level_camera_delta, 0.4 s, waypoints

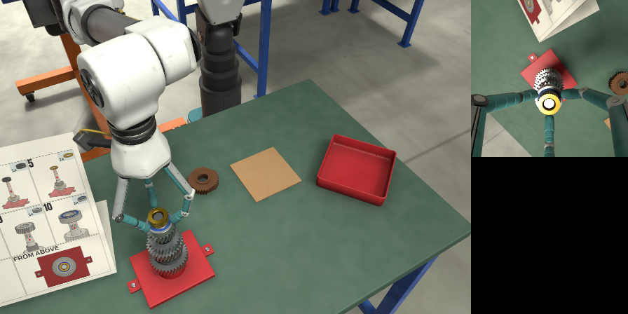R -135 572 379, 0 100 0, 63 0 78, 40, tips 0 -26 199, 23 13 200, -23 13 200. Base. Camera 765, 0 75 67, 100 1 0

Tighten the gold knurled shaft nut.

R500500500500378500496t500503500i497498500m503498500 B500500500
